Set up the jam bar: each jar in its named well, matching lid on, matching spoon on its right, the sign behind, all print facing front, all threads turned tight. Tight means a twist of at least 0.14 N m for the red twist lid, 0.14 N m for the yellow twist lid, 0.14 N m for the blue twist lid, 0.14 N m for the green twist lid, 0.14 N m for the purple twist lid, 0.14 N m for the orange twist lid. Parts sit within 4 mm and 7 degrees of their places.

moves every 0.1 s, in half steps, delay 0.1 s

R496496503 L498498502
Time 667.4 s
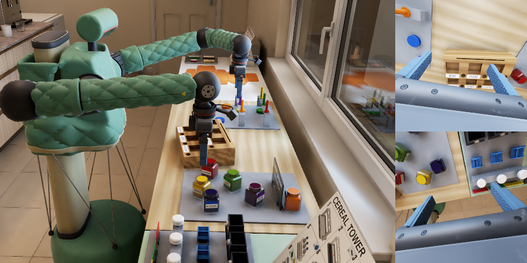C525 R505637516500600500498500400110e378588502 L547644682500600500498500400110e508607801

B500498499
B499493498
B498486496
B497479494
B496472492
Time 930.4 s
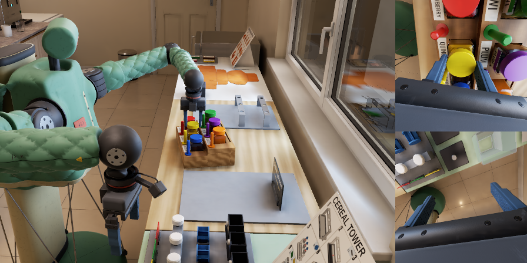C525 R461637422500600500483500401110e334590427 L495677656500600500600500494053e462624778

L497508503
L498510501
L498508501
L498508501
L500508502
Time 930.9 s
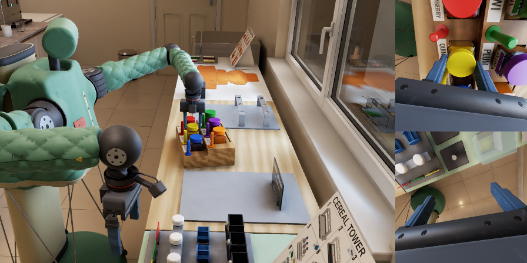C525 R461637423500600500483500401110e334590427 L495679656500600500600500494053e462625778

L500504502
L500498502
hold
hold
hold
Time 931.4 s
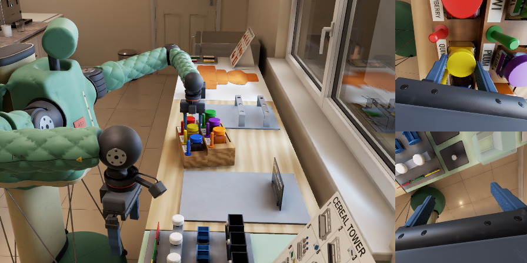C525 R461637422500600500483500401110e334590427 L495680656500600500600500494053e462626778

hold
hold
L500500502500528500500
L500500502500558500500
L498500501500580500500
L498500501500598500500e508504494
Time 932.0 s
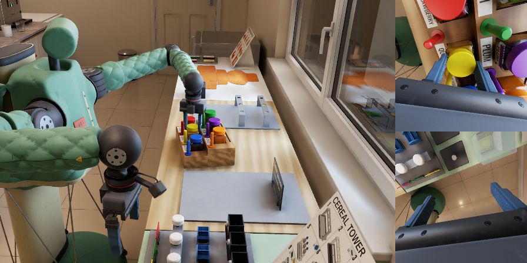C525 R461637423500600500483500401110e334590427 L495680656500600500594500466053e462626778

L498500501500606500500
L498500501500608500500e505500497
L498500501500608500500
L498500501500606500500
L497500503500608500500e505504497
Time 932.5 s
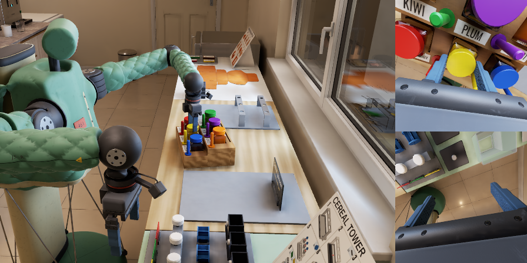C525 R461637422500600500483500401110e334590427 L495680656500600500522500402053e462627778

L497500503500608500500
L498500501500608500500
L500500502500606500500e508502492
L500500502500610500500
L497500503500608500500
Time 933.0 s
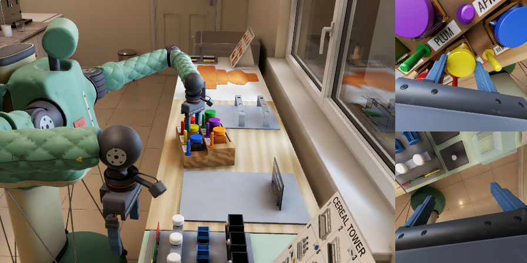C525 R461637423500600500483500401110e334590427 L495680656500600500428500431053e463628778

L497500503500606500500e505504495
L497500503500608500500
L498498501500610500500
L498498501500606500500e508502494
L498498501500606500500
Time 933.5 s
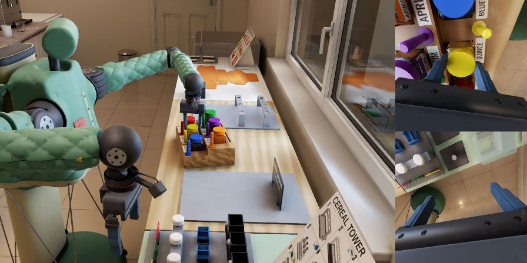C525 R461637423500600500483500401110e334590427 L495680656500600500403500525053e463629778

L497498503500608500500
L497498503500606500500e502502499
L500498502500608500500
L498498501500606500500
L498498501500606500500e504502499
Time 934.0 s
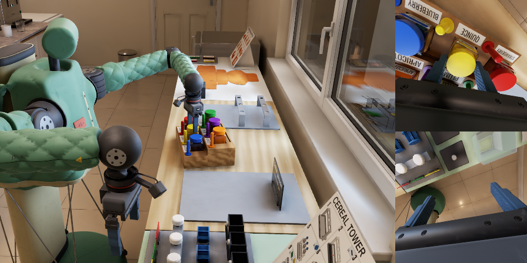C525 R461637422500600500483500401110e334590427 L495681656500600500470500596053e463630778

L497498503500608500500
L498498501500610500500
L498498501500606500500e505504497
L498498501500604500500
L498498501500590500500
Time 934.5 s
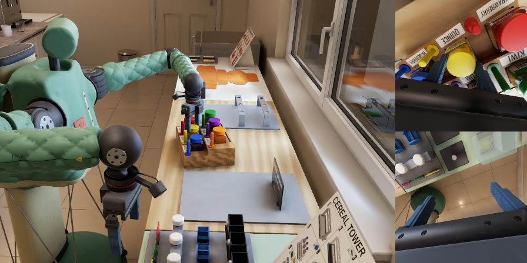C525 R461637423500600500483500401110e334590427 L495681656500600500565500576053e463631778

L498498501500570500510e505498495
L498496501500538500509
L498496501500512502500
hold
L499500504500494500500
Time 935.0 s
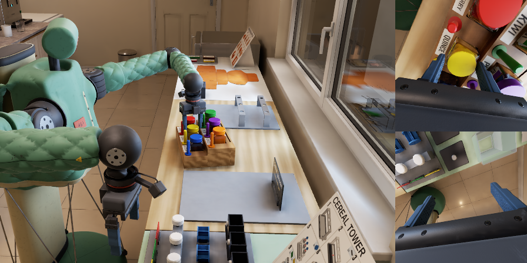C525 R461637422500600500483500401110e334590427 L495680656500600500591500541062e463630778

L499500504500468498500
L500498502500438500500
L500498502498418500500
L500498502500408500500e505496497
L498498501500404500500
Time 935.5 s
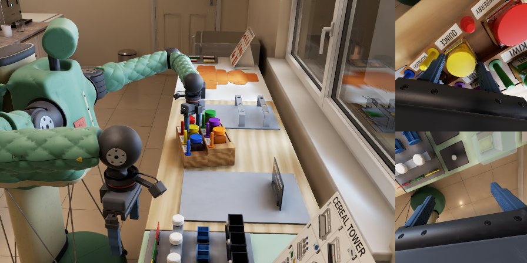C525 R461637422500600500483500401110e334590427 L495681656500600500560500580062e463631778

L498496500500402500500
L500498502500402500500
L500498502500404500500e505496497
L498498501500404500500
L498498501500404498500
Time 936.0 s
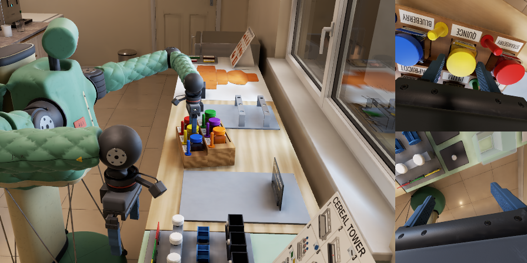C525 R461637423500600500483500401110e334590427 L495681656500600500474500597062e463630778

L500498502500404498500e505496497
L500498502500406500500
L500498502500412500500
L498498501500426500500
L497498503498454500500
